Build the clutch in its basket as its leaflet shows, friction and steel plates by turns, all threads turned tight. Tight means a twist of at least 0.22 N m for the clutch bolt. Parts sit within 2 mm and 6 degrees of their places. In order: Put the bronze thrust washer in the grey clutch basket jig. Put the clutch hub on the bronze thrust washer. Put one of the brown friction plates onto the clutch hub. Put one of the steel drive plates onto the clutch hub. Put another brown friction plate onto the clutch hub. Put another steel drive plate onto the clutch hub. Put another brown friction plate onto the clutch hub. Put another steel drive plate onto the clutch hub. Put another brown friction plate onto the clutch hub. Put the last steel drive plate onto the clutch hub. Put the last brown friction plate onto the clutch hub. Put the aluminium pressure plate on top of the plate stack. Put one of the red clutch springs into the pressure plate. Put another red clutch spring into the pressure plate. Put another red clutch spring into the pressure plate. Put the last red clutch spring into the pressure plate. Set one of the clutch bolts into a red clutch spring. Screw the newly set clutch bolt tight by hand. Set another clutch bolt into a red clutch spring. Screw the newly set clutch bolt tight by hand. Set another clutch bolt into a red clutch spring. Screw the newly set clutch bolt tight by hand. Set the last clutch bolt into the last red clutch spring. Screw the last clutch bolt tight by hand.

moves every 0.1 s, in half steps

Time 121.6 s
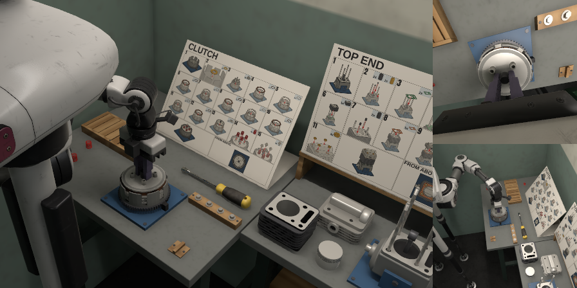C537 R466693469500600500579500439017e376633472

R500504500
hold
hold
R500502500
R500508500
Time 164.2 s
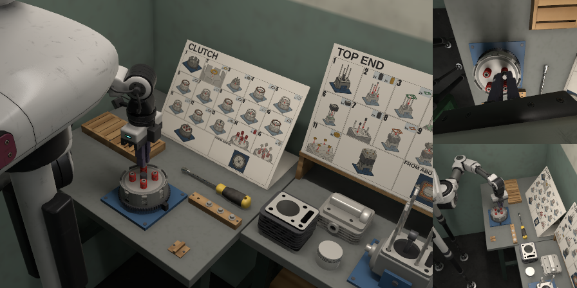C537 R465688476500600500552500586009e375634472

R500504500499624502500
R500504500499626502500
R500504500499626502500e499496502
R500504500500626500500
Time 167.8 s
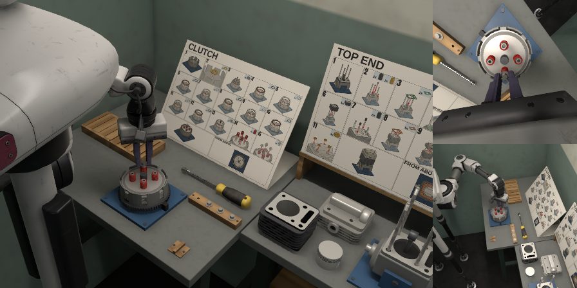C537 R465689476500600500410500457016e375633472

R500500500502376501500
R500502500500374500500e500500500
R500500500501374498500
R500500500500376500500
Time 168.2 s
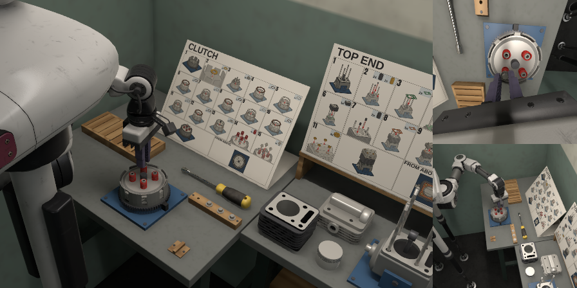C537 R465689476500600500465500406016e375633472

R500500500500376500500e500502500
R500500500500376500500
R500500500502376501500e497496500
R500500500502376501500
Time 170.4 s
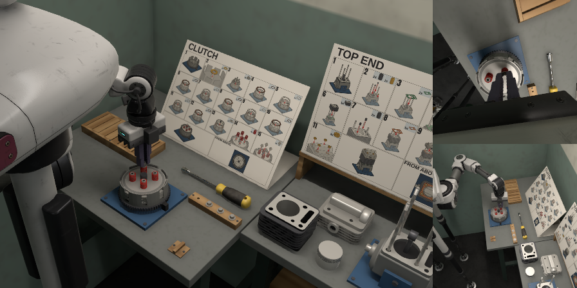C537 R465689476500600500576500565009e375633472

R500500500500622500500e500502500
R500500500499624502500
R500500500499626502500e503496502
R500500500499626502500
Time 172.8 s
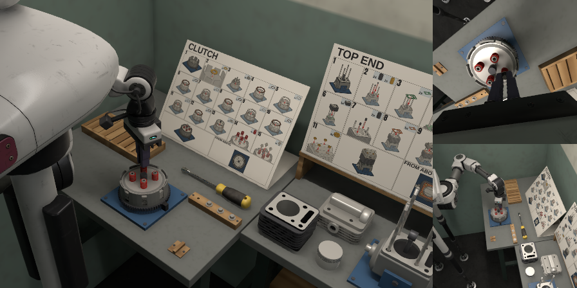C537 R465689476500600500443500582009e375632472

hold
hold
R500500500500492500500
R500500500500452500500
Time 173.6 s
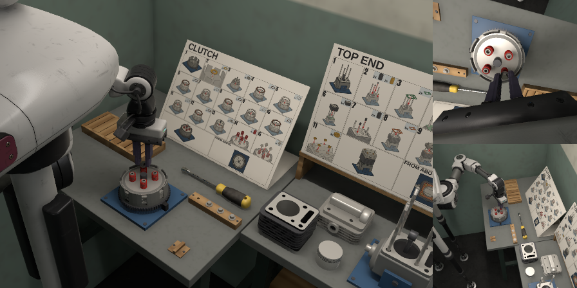C537 R465689476500600500402500521016e375633472

R500500500500376500500
R500502500500376500500e500498500
R502500501502376501500
R500500500502376501500
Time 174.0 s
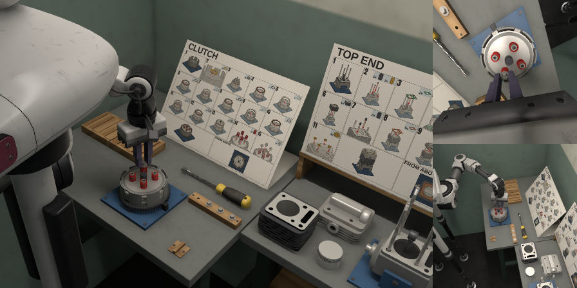C537 R465689476500600500421500439016e375632472

R500498500501376498500
R500500500501374498500
R500500500500374500500e500496500
R500500500500376500500
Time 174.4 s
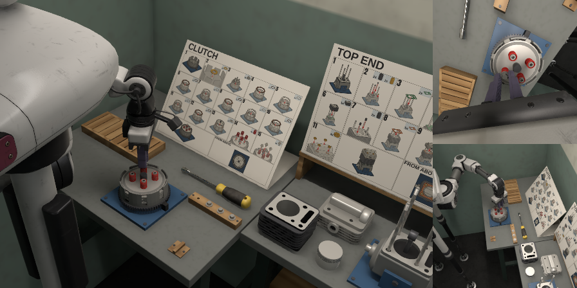C537 R465689476500600500508500400016e375633472

R500500500500376500500
R500502500500376500500e500504500
R500500500500376500500
R500500500500376500500e500498500
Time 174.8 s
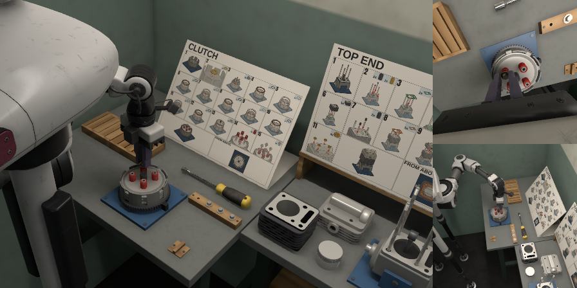C537 R465689476500600500574500433016e375633472

R500500500500376500500
R500500500500376500500
R500500500500376500500e500500500
R500500500500376500500
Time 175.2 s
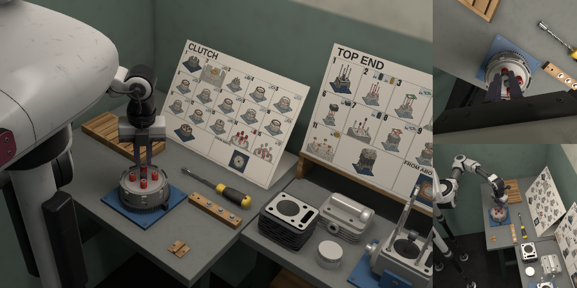C537 R465689476500600500597500524016e375634472

R500500500502376501500e499496502
R500500500500376500500
R500500500500382500484
R500500500500422500500e500500500
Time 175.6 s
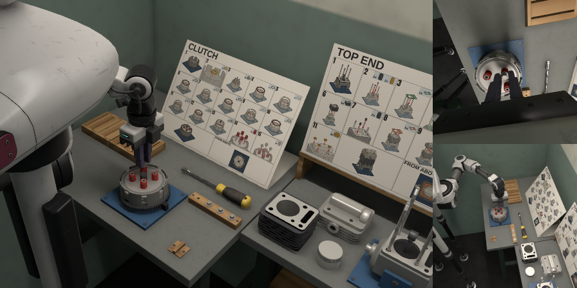C537 R465689476500600500547500588014e375634472

hold
hold
hold
hold
R500500500500548500500
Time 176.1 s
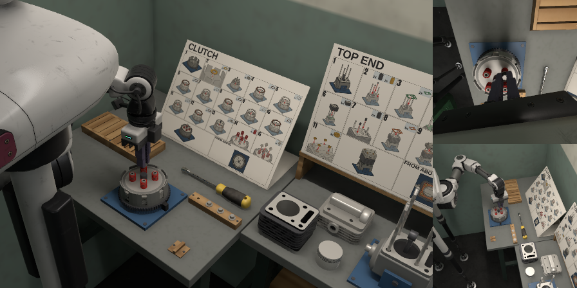C537 R465689476500600500544500590009e375634472

R500500500500596500500e500498500
R500500500500622500500
R500500500500624500500e500492500
R500500500499624502500
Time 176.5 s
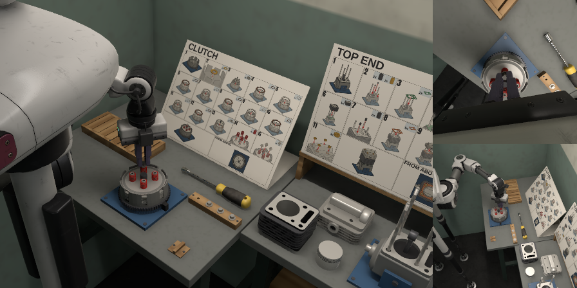C537 R465689476500600500596500527009e375633472

R500500500499624502500
R500500500499624502500e497498500
R500500500500626500500
R500500500500626500500
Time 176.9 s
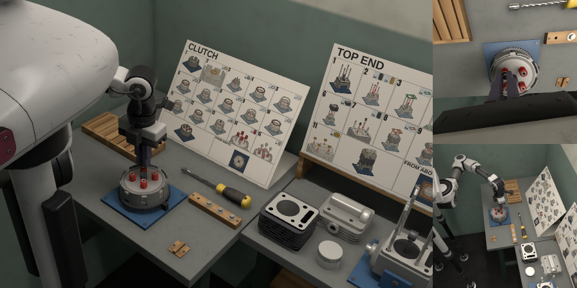C537 R465689476500600500582500443009e375633472

R500500500499624502500e499500502
R499500502499624502500
R499500502500624500500e498492499
R499500502500624500500
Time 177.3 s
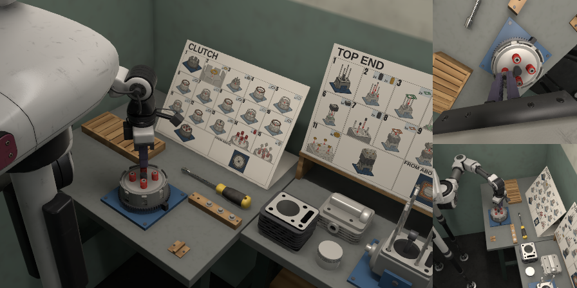C537 R465689476500600500510500400009e375633472

R500500500500624500500
R499500502499624502500e497498500
R499500502500624500500
R499500502500624500500
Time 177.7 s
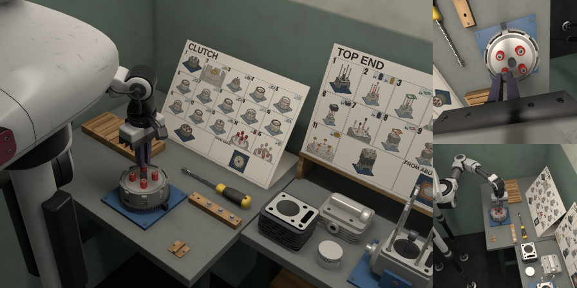C537 R465689476500600500438500421009e375633472

R499500502500624500500e500498500
R499500502500626500500
R499500502500626500500e500494500
R499500502500624500500
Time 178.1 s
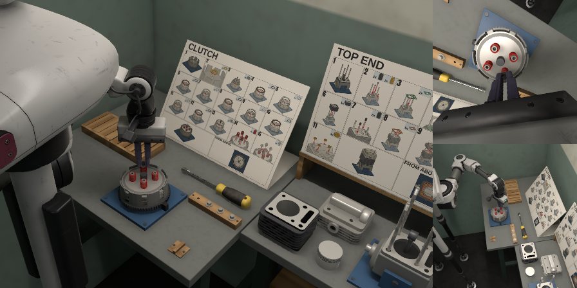C537 R465689476500600500400500508009e375633472

R499500502500624500500e500492500
R499500502500624500500
R499500502502616501510
R500500500502576501507
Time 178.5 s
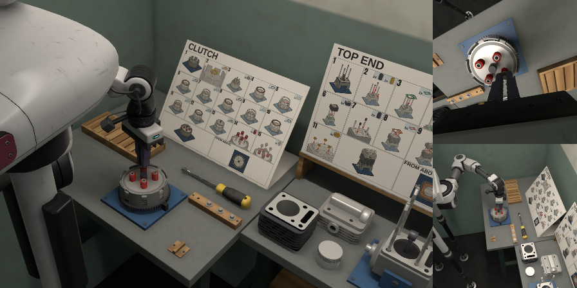C537 R465689476500600500438500579009e375633472

hold
R500500500500506500500
hold
hold
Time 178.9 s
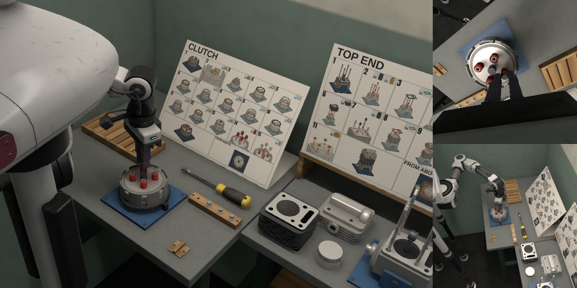C537 R465689476500600500443500582016e375633472

R500500500500492500500
R500500500500450500500e500496500
R500500500500406500500
R500500500500382500500
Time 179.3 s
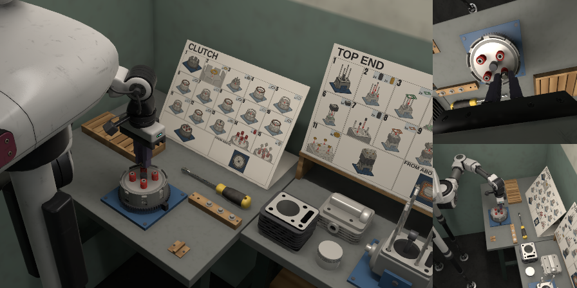C537 R465689476500600500414500551016e375632472

R500500500500376500500e500500500
R500500500500376500500
R500500500502376501500e499492502
R500500500502376501500
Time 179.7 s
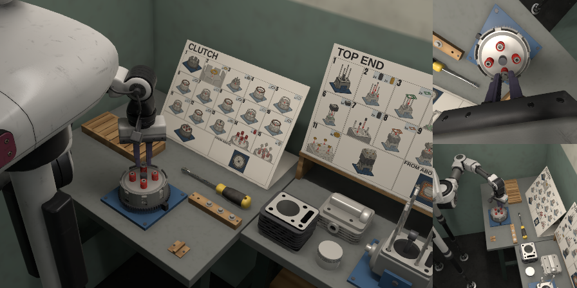C537 R465689476500600500405500467016e375632472

R500498500500376500500
R500498500500376500500
R500500500500374500500e500498500
R500500500502374501500
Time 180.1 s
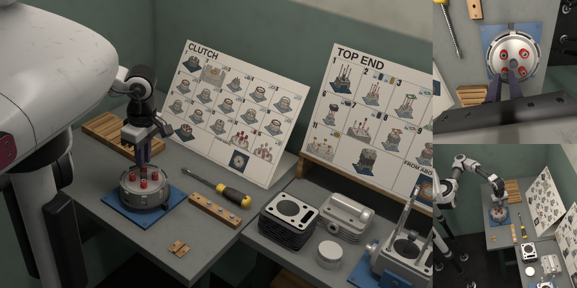C537 R465689476500600500465500406016e375633472

R500500500502376501500
R500502500500376500500e500500500
R500500500501376498500
R500500500500376500500
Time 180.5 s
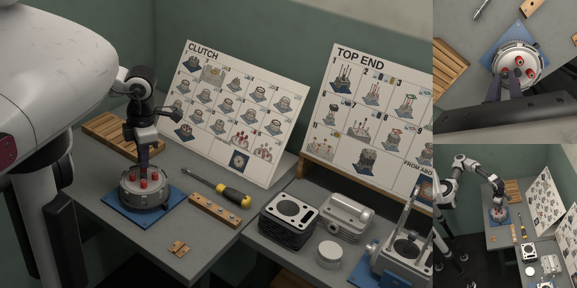C537 R465689476500600500549500413016e375632472

R500500500500376500500
R500500500500376500500e504500501
R500500500502376501500
R500500500502376501500
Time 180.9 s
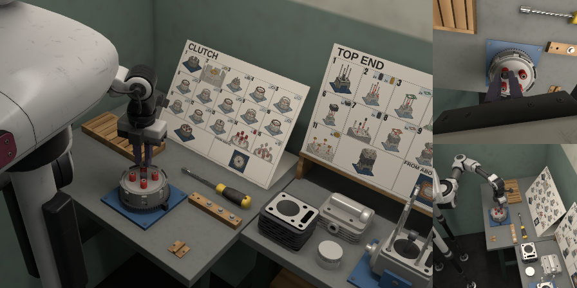C537 R465689476499600500598501481016e375633472

R500502500501376498500e497502498
R500500500501376498500
R500500500500376500500
R500500500500376500500e500502500
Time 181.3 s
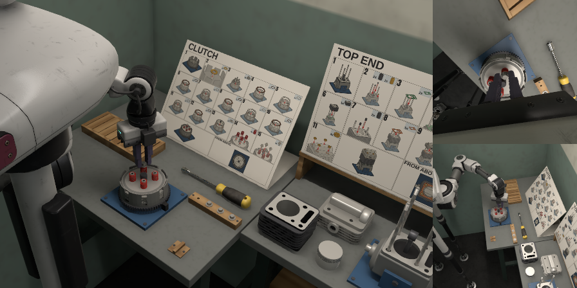C537 R465689476500600500578500563016e375634472

R500500500500382500484
R500500500500424500500
R500500500500468500500
hold
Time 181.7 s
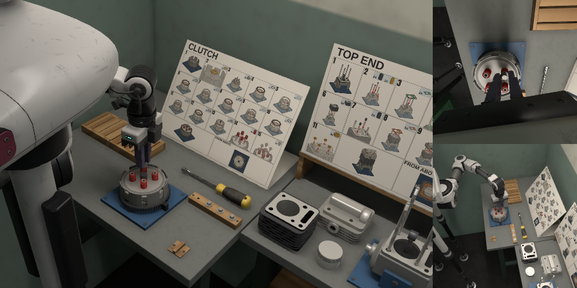C537 R465689476500600500543500590016e375634472

hold
R500500500
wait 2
R500500500500548500500e500496500
R500500500500598500500
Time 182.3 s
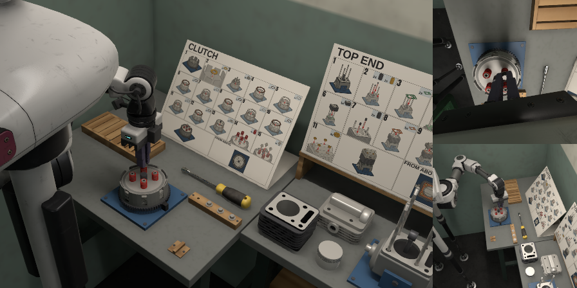C537 R465689476500600500544500590009e375634472

R500500500500624500500e500496500
R500500500499624502500
R500500500499624502500e499492502
R500500500499624502500
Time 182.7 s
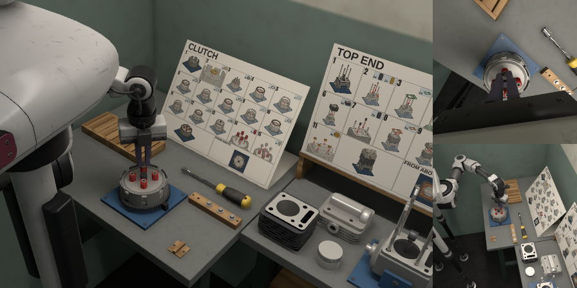C537 R465689476500600500599500516009e375633472

R500500500500624500500
R500500500500624500500e498500499
R500500500499624502500
R500500500499624502500e499490502
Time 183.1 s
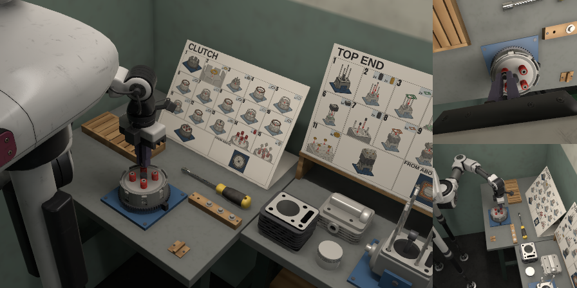C537 R465689476500600500576500435009e375633472

R498500499499624502500
R498500499500624500500
R499500502500626500500e498498499
R499500502499626502500
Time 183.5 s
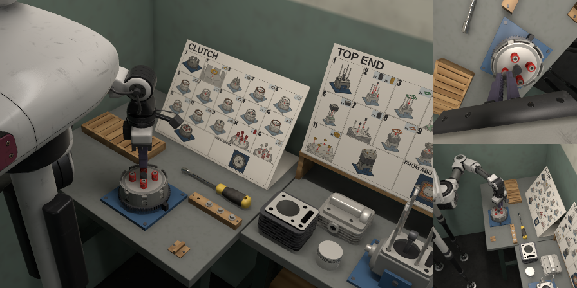C537 R465689476500600500510500400009e375633472

R499500502499624502500
R499500502500624500500e498496499
R499500502500624500500
R499500502500624500500
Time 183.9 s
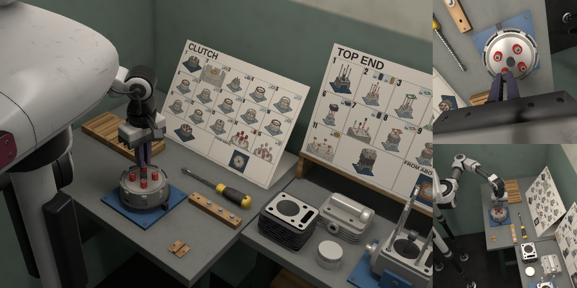C537 R465689476500600500430500429009e375632472

R499500502500624500500e498500499
R499500502500624500500
R499500502500624500500
R499500502500624500500e500492500
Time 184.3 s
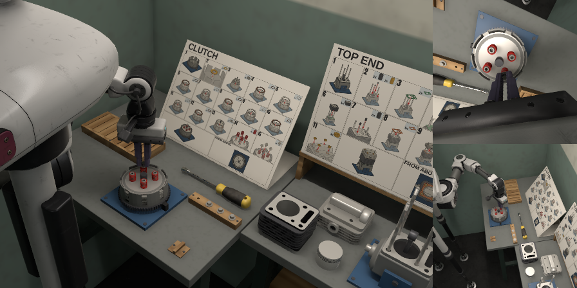C537 R465689476500600500402500518009e375633472

R499500502500624500500
R499500502500618500510
R500500500502576501507
R500500500502532501500
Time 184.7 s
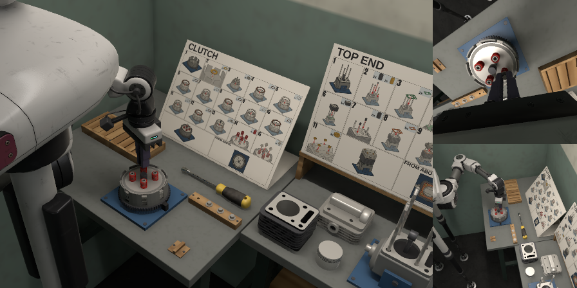C537 R465689476500600500438500579009e375633472

hold
R500500500500492500500
R500500500500452500500e502492501
R500500500500410500500
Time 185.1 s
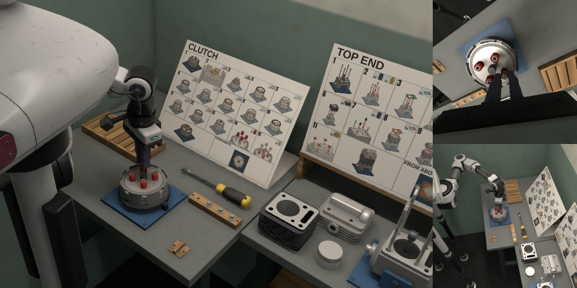C537 R465689476500600500439500579016e375632472

R500500500500386500500
R500500500500382500500
R500500500500380500500e500500500
R500500500500380500500
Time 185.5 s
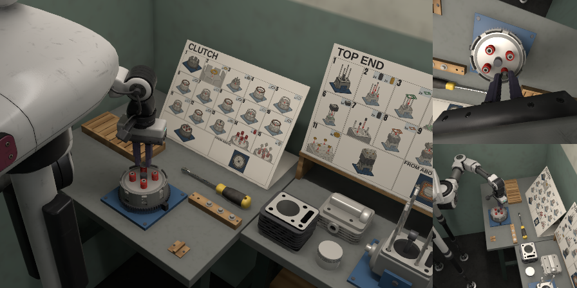C537 R465689476500600500400500503016e375633472

R500500500500380500500
R500502500502380501500e499498502
R500500500502382501500
R500498500500382500500
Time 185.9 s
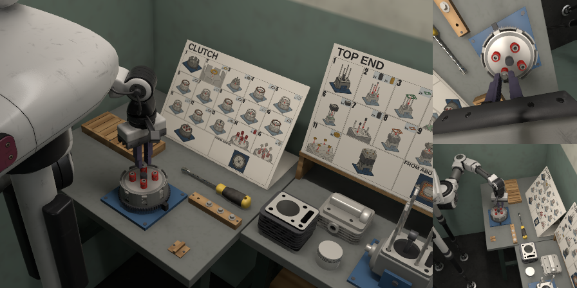C537 R465690476499600500431500428016e375632472

R500498500501380498500
R500500500500380500500e500498500
R500500500500380500500
R500500500500380500500
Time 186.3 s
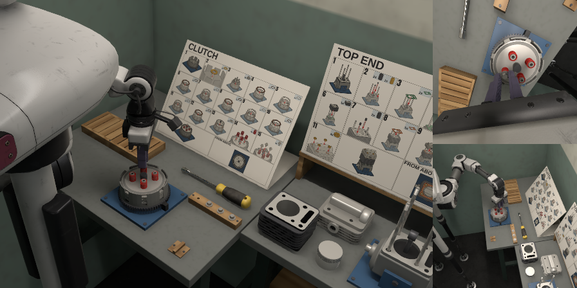C537 R465689476500600500497500400016e375632472

R500502500502382501500
R500500500502382501500e503496502
R500500500500380500500
R500500500500380500500
